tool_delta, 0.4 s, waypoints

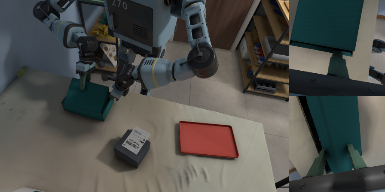R -249 747 672, -13 90 -41, -23 -43 -87, 49. L -112 784 630, -41 91 12, 29 0 96, 0. Base. Camera 863, 5 77 64, 100 -7 0

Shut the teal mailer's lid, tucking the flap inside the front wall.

R500484512504500500514 L495500510499498500501 B499500500
